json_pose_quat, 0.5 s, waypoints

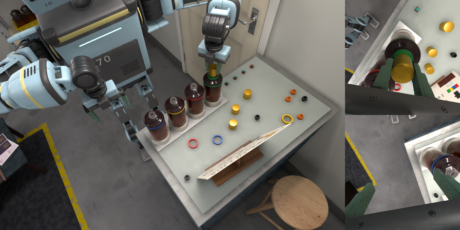R 355 -87 288, 0 1 -100, 0 100 1, 110. L 353 347 237, 0 0 -100, 85 53 -1, 35. Base. Camera 863 -2 910, -51 13 -85, 45 88 -14
{"right": {"position": [0.355, -0.087, 0.288], "rotation": [0.002, -0.001, -1.000, -0.003], "gripper": 0.110}, "left": {"position": [0.353, 0.347, 0.237], "rotation": [0.001, -0.484, -0.875, 0.003], "gripper": 0.035}, "base": [0.000, 0.000, 0.000]}

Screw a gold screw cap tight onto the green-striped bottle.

{"right": {"position": [0.355, -0.086, 0.288]}, "left": {"position": [0.354, 0.347, 0.233], "rotation": [-0.002, -0.876, -0.482, -0.001], "gripper": 0.000}}
